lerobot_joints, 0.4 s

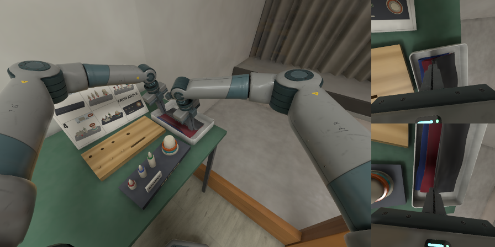R joints 94 4 -102 84 81 -84 25, 658 42 56, 22 -15 -96, 80 -54 26, 2. L joints 97 33 -110 77 -84 60 -81, 773 218 56, 23 -15 -96, 80 -54 27, 2. Torso joints 687. Base. Head 7 43. Camera 140 11 567, 72 9 -68, 12 -99 0
{"right_j1.pos": 93.8, "right_j2.pos": 4.1, "right_j3.pos": -102.5, "right_j4.pos": 83.7, "right_j5.pos": 80.7, "right_j6.pos": -84.4, "right_j7.pos": 24.7, "right_grip.pos": 2, "left_j1.pos": 96.9, "left_j2.pos": 33.3, "left_j3.pos": -109.9, "left_j4.pos": 77.4, "left_j5.pos": -83.6, "left_j6.pos": 60.2, "left_j7.pos": -81.1, "left_grip.pos": 2, "t1.pos": 686.9, "forward.pos": 0.0, "left.pos": 0.0, "turn_left.pos": 0.0, "pan.pos": 6.8, "tilt.pos": 42.9}

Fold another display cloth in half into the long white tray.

{"right_j1.pos": 92.6, "right_j2.pos": 3.5, "right_j3.pos": -102.9, "right_j4.pos": 85.2, "right_j5.pos": 79.8, "right_j6.pos": -84.2, "right_j7.pos": 27.1, "right_grip.pos": 2, "left_j1.pos": 96.4, "left_j2.pos": 35.1, "left_j3.pos": -110.7, "left_j4.pos": 80.4, "left_j5.pos": -85.2, "left_j6.pos": 59.1, "left_j7.pos": -79.6, "left_grip.pos": 2, "t1.pos": 686.9, "forward.pos": 0.0, "left.pos": 0.0, "turn_left.pos": 0.0, "pan.pos": 6.7, "tilt.pos": 42.9}
